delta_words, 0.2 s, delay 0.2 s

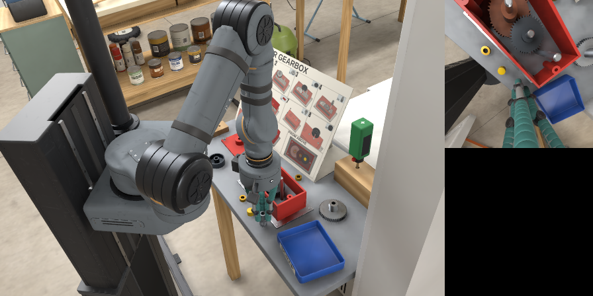R 15 815 681, -1 100 0, 88 1 47, 16. Base. Camera 1722, -7 64 76, 99 11 0

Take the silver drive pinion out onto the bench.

R down 5 tipaway 0 close 15 B500500500
